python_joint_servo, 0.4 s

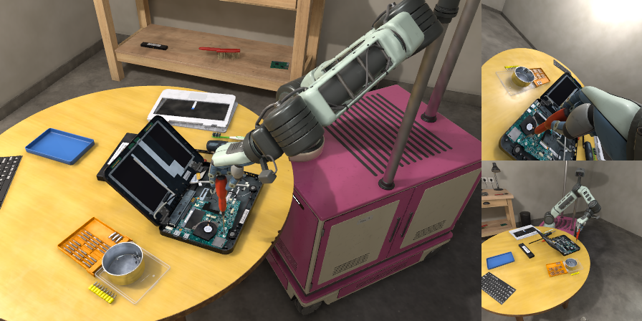R joints 75 -41 100 95 -3 66 75, 697 316 946, 4 -12 -99, 73 -68 11, 2, tips 14 33 104, 16 62 108, 3 34 53, -8 32 49, -18 32 45. Camera 917 862 1523, -32 -68 -66, -91 42 0
arm.servo_j([1.314, -0.711, 1.750, 1.665, -0.049, 1.144, 1.309])
arm.gripper.move(0.002)
arm.move_thumb(0.014, 0.033, 0.104)
arm.move_index(0.016, 0.062, 0.108)
arm.move_middle(0.003, 0.034, 0.053)
arm.move_ring(-0.008, 0.032, 0.049)
arm.move_little(-0.018, 0.032, 0.045)

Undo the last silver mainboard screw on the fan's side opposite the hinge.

arm.servo_j([1.317, -0.713, 1.753, 1.664, -0.047, 1.140, 1.307])
arm.gripper.move(0.000)
arm.move_thumb(0.015, 0.045, 0.099)
arm.move_index(0.016, 0.050, 0.106)
arm.move_ring(-0.008, 0.032, 0.050)
arm.move_little(-0.017, 0.032, 0.045)
